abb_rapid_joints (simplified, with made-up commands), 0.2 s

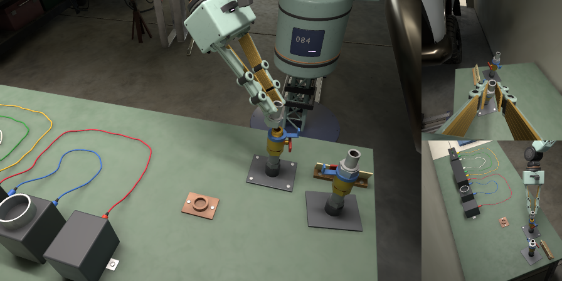R joints 19 39 106 63 51 41, 834 -27 231, 29 64 -72, 94 -34 7, 22. Torso joints 144. Base. Camera 1398 53 680, -65 -26 -71, -32 95 -6
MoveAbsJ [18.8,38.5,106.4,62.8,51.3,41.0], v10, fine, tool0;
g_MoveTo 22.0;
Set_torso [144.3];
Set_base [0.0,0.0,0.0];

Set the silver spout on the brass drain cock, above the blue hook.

MoveAbsJ [20.0,41.3,104.8,64.7,56.7,42.1], v60, fine, tool0;
g_MoveTo 0.1;
